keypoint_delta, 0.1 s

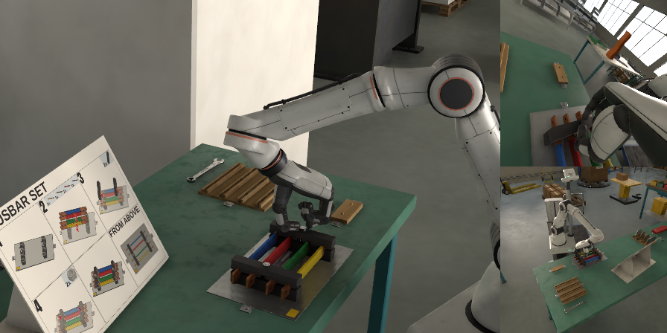R 153 855 1570, 5 100 1, 95 -5 32, 2, tips 24 49 154, 26 84 157, 9 61 101, -14 57 87, -31 56 80. Base. Camera 1772, 2 41 91, 100 -4 0

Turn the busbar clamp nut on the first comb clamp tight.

R504498497506500502488500514t500500500i499499500m499500503r500499503l500500503 B500500500
